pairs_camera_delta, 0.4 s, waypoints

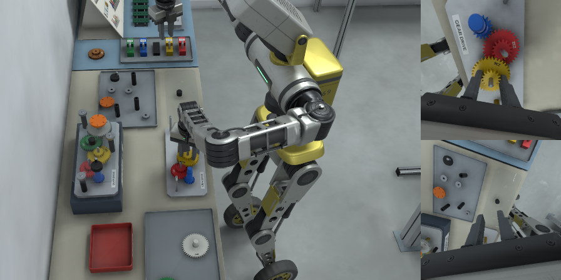R -157 -376 1818, -5 65 75, 81 -42 41, 26. L -76 49 1740, -5 65 75, -95 -26 16, 34. Base. Camera 2261, 5 -65 -76

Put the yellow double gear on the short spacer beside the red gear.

R: position x=+0 y=+0 z=+0 | L: position x=+0 y=+1 z=+1 rotation rx=+0.0 ry=-0.3 rz=-0.4 grip=+27 | base forward=+0 left=+0 turn_left=+0.0
